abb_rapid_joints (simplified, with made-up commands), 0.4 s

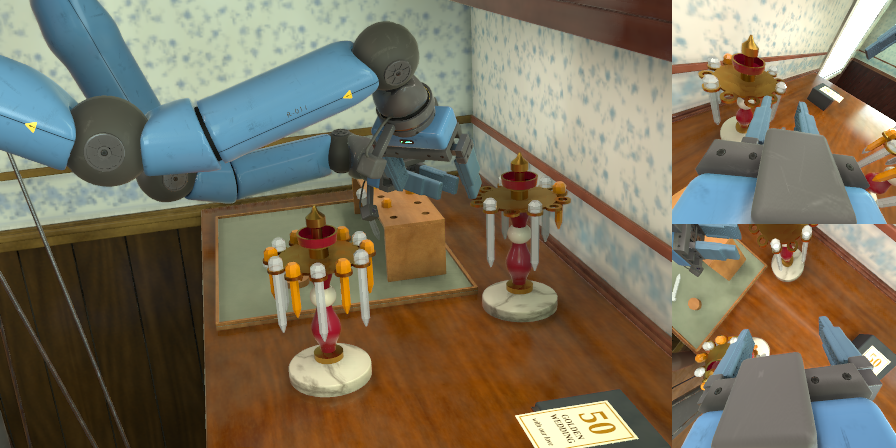R joints -34 52 54 24 -84 -46, 615 254 301, 8 54 -84, 99 -14 0, 94. L joints 50 13 79 81 -72 -80, 563 471 217, 93 -35 -13, -34 -93 11, 36. Torso joints 781. Base. Camera 897 -709 637, -38 85 -36, 92 38 -8
T_ROB_R: MoveAbsJ [-34.0,52.4,54.3,23.8,-83.7,-45.6], v10, fine, tool0;
T_ROB_R: g_MoveTo 94.0;
T_ROB_L: MoveAbsJ [50.3,12.5,78.5,81.5,-71.5,-79.9], v10, fine, tool0;
T_ROB_L: g_MoveTo 35.7;
Set_torso [781.1];
Set_base [0.0,0.0,0.0];

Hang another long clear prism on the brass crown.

T_ROB_L: MoveAbsJ [55.4,2.9,98.8,65.2,-73.3,-57.2], v300, fine, tool0;
T_ROB_L: g_MoveTo 35.5;
Set_base [-0.2,-0.2,0.0];
